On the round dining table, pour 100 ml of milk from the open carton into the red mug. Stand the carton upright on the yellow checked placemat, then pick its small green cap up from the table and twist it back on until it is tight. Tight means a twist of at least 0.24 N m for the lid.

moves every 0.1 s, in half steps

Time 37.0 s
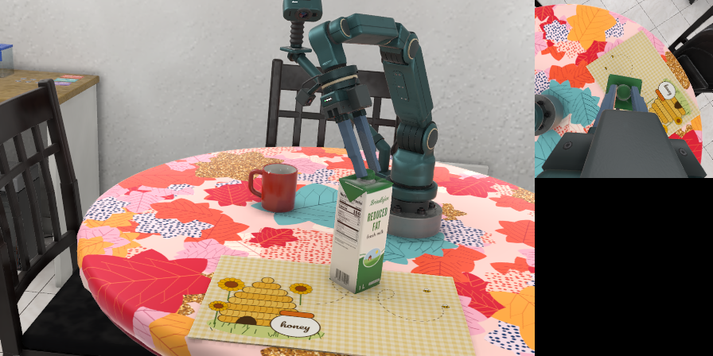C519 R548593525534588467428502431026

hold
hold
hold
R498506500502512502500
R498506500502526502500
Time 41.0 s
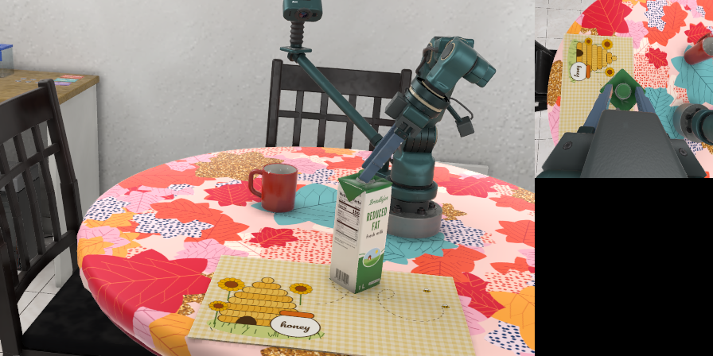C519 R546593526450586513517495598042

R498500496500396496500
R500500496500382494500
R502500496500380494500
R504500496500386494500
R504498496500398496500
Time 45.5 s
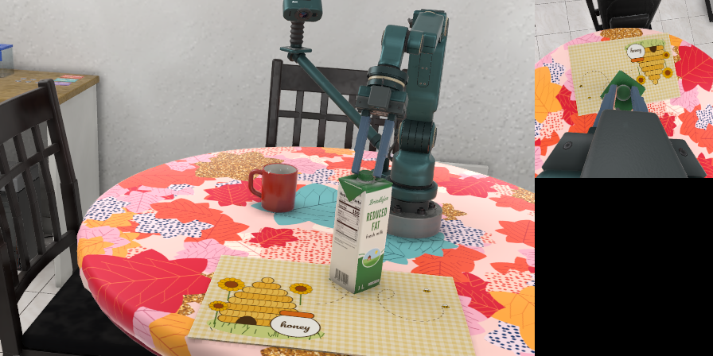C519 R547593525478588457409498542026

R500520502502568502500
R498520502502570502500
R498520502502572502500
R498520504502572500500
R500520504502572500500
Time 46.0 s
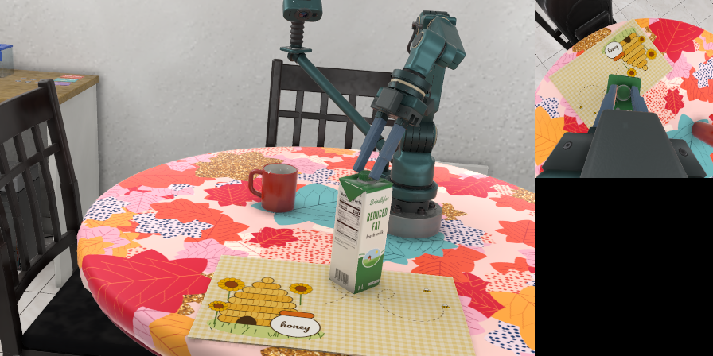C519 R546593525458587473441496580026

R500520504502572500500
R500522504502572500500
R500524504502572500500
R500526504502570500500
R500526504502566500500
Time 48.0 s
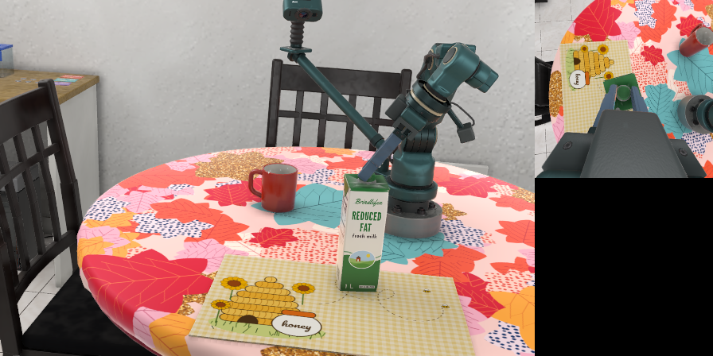C519 R546594527450584521536498593026

R502532502
hold
R502532502500504494500
hold
hold
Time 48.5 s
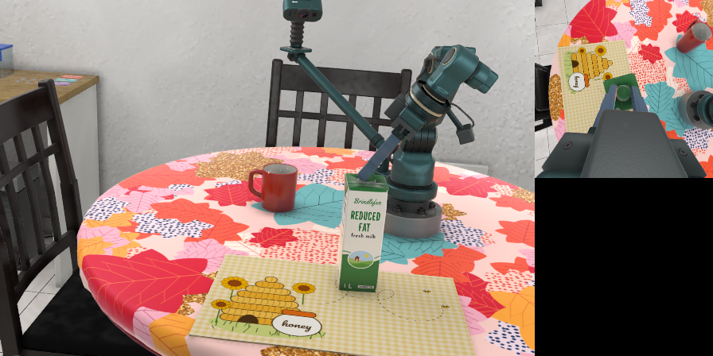C519 R546594527451584523540498592026

hold
R502524500
R502516500
R500508500
R500500500
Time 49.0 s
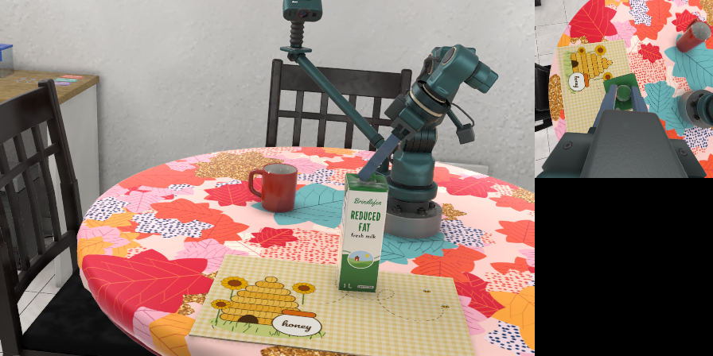C519 R546593527452584523540498592026

hold
hold
R502500502
hold
hold
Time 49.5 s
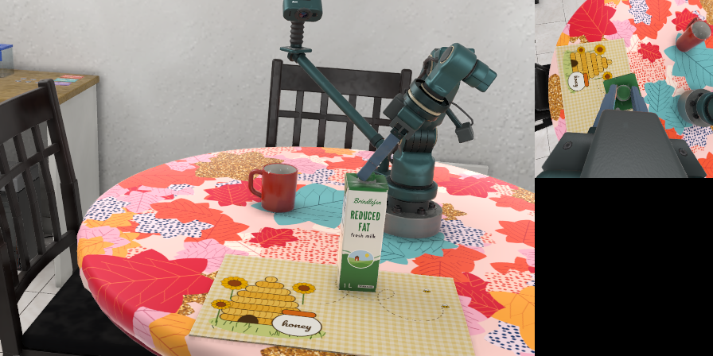C519 R546593527453585523541497591026

R502500500502500498540
R502500500502500498540
R500500500500500498540
R500500502500500498540
R500500502500500498540
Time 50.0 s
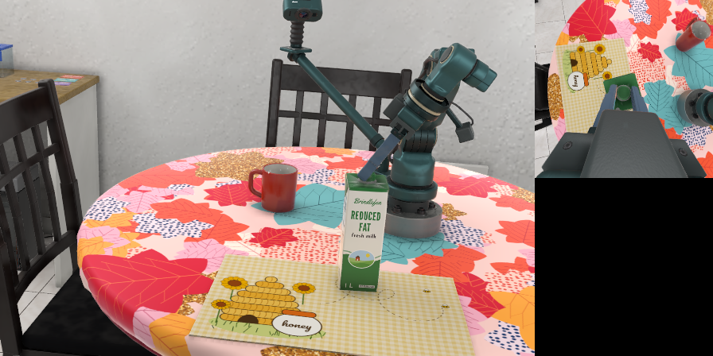C519 R546593527453585524540497591026

R500500502502500498540
R500500500500500500521
R500500500500500500500
hold
hold
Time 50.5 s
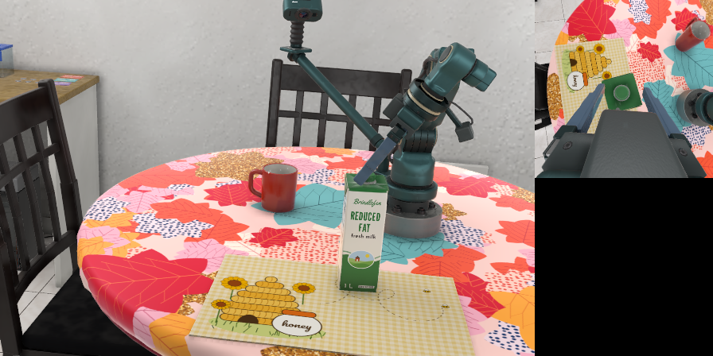C519 R546593527453585524540496591070

hold
hold
R500498500500496500500
R502496500500490500500
R504492502500482500500
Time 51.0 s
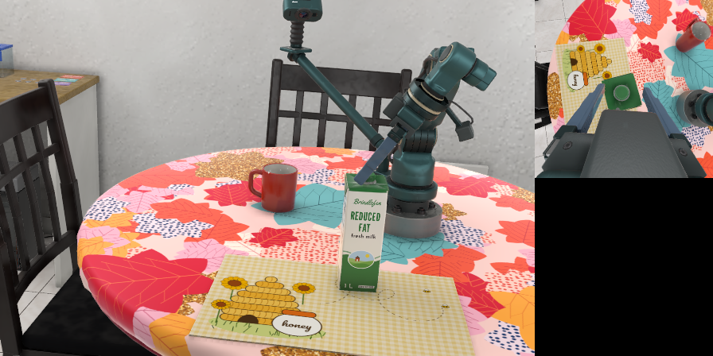C519 R546593527453585523539496592070

R506490504500474500500
R508488505498468500500
R508486505498464500500
R510484505498462500500
R509482507500458500500
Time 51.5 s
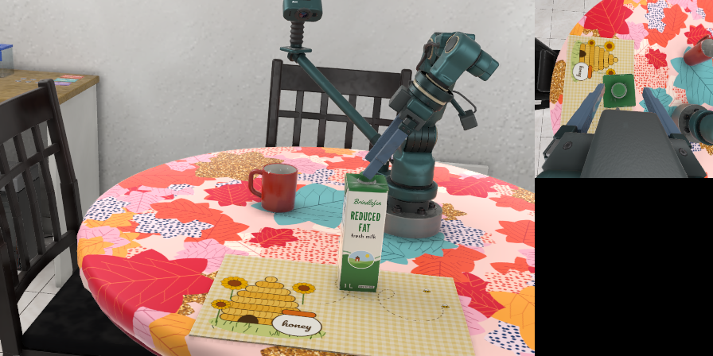C519 R548590528449585511517497599070

R511480507498454500500
R513478507498448500500
R515476507498444500500
R517476509498438500500
R519474510498434500500
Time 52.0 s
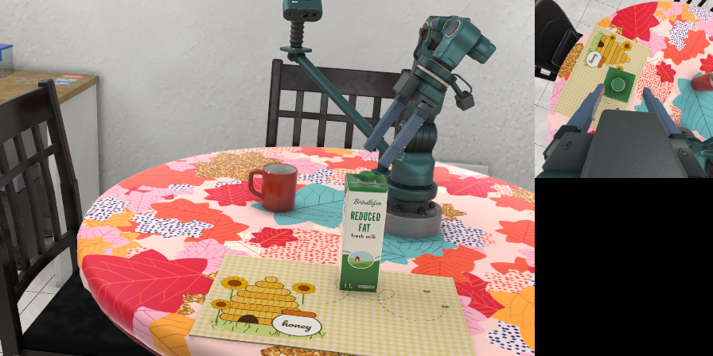C519 R551586529449585490478499598070

R523472510498430500500
R523472510498430502500
R523474510498436502500
R519478510498446502500
R513484507500462500500
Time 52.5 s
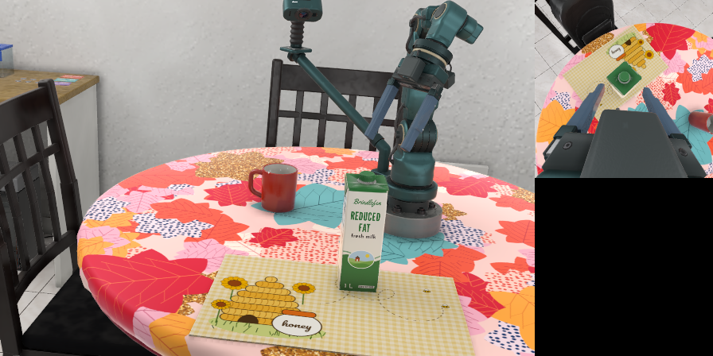C519 R555580531459585466435500576070

R508490505500476500500
R504494502500488500500
hold
hold
hold
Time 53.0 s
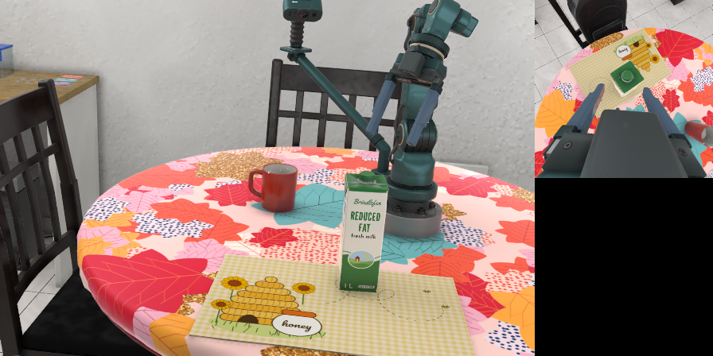C519 R556579532463584461427500568070

hold
hold
hold
hold
hold
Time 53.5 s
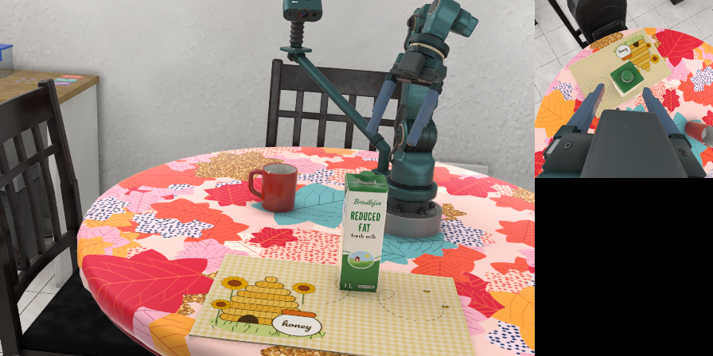C519 R556579532463584461427500569070

hold
hold
hold
hold
hold
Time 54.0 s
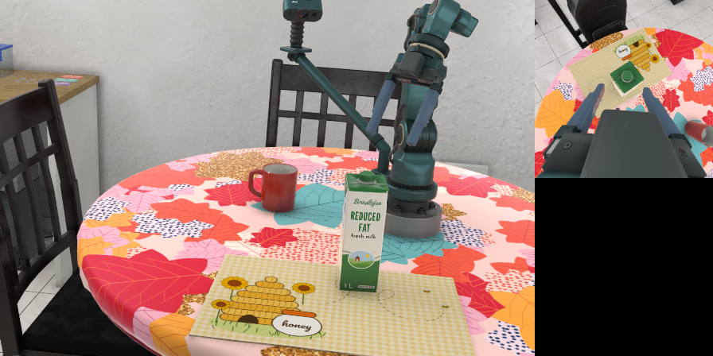C519 R556579532463584461427500569070

hold
hold
hold
hold
hold
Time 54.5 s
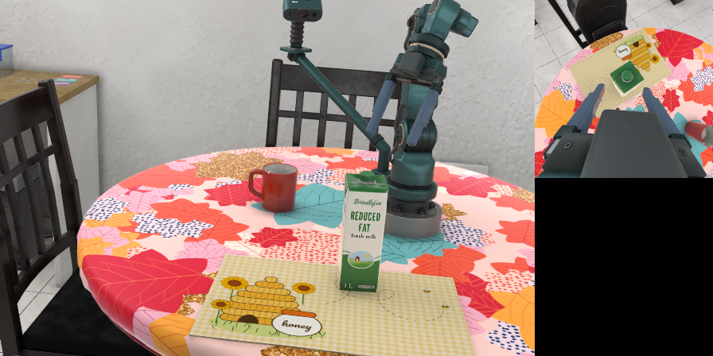C519 R556579532463584461427500569070

done
